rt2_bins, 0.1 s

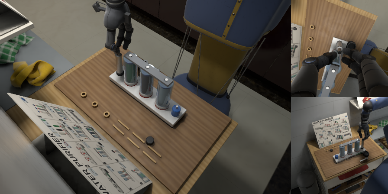R 612 -212 197, 0 1 -100, -99 -17 0, 14, tips 0 -19 177, 15 18 178, -15 17 178. Camera 1069 230 760, -48 -32 -82, -60 80 4

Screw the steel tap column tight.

0 128 127 128 128 127 165 232 128 128 128 128 128 128 128 128 128
